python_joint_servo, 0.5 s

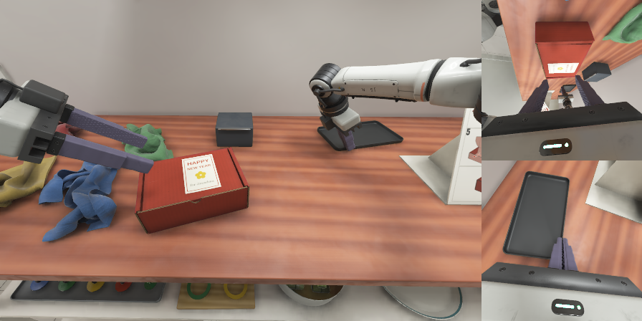R joints 108 42 -125 68 -100 90 -62, 555 -504 21, -4 -57 -82, -100 8 0, 2. L joints 103 54 -87 105 -56 58 -32, 477 72 174, 14 -73 -67, 98 19 1, 70. Torso joints 255. Base. Camera 152 -24 394, 74 -21 -64, -28 -96 0
right.servo_j([1.888, 0.729, -2.178, 1.182, -1.742, 1.578, -1.090])
right.gripper.move(0.002)
left.servo_j([1.800, 0.941, -1.521, 1.826, -0.973, 1.019, -0.554])
left.gripper.move(0.070)
torso.move(0.255)
base.move(0.000, 0.000, 0.000)

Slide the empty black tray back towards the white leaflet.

right.servo_j([1.846, 0.857, -2.135, 1.024, -1.834, 1.506, -1.295])
right.gripper.move(0.000)
left.servo_j([1.801, 0.941, -1.520, 1.825, -0.972, 1.020, -0.554])
